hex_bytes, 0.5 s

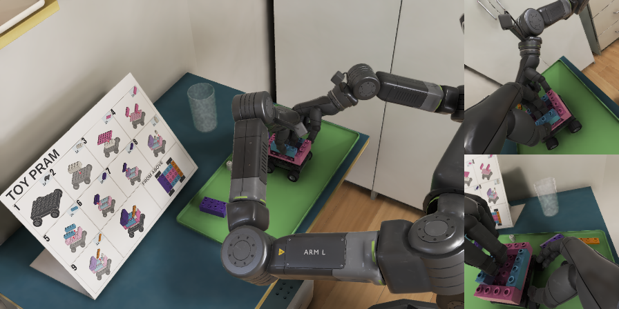R 81 993 1002, -41 64 -65, -79 10 60, 43, tips 16 18 125, 24 76 125, 6 76 125, -10 40 66, -21 39 59. L 53 939 934, -1 100 2, -57 1 -82, 10, tips 15 -34 124, 23 -60 125, 6 -58 125, -10 -43 56, -22 -42 51. Base. Camera 1034, -6 71 70, 100 8 0

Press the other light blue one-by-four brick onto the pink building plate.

80080080080080080088D7F57F37F78008008008008008008008008008008008007FA80D8658138307EEFFF800800800800800800800800800800800800800800800800800800
